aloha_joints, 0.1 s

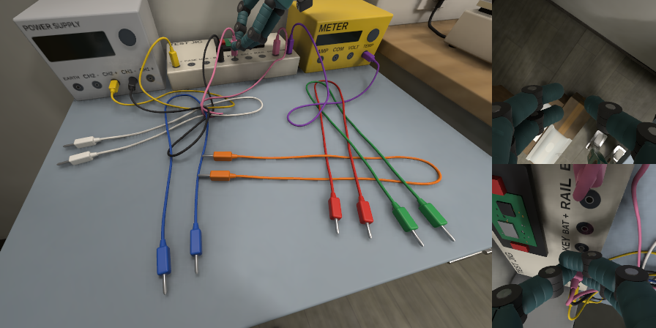R joints 89 47 -100 66 -40 40 1, 604 -115 77, 18 56 -81, -96 -8 -27, 0, tips 0 -6 143, 12 -5 141, -12 13 147. L joints 111 88 -104 108 -92 83 -18, 449 424 239, 13 31 -94, 53 -82 -20, 18, tips 0 18 146, 12 -18 147, -12 -17 147. Torso joints 486. Base. Head -15 52. Camera 180 -19 235, 59 -15 -79, -25 -97 0
[1.938, 1.533, -1.816, 1.881, -1.597, 1.444, -0.322, 0.15, 0.000, 0.018, 0.146, 0.012, -0.018, 0.147, -0.012, -0.017, 0.147, 1.547, 0.824, -1.749, 1.145, -0.704, 0.700, 0.012, 0.00, 0.000, -0.006, 0.143, 0.012, -0.005, 0.141, -0.012, 0.013, 0.147, 0.486, 0.000, 0.000, 0.000, -0.254, 0.913]

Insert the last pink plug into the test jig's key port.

[1.940, 1.533, -1.816, 1.880, -1.597, 1.446, -0.322, 0.14, 0.000, 0.018, 0.146, 0.012, -0.018, 0.147, -0.012, -0.017, 0.147, 1.531, 0.815, -1.747, 1.132, -0.707, 0.695, 0.002, 0.00, 0.000, 0.021, 0.124, 0.012, -0.016, 0.133, -0.012, -0.017, 0.132, 0.486, 0.000, 0.000, 0.000, -0.251, 0.912]
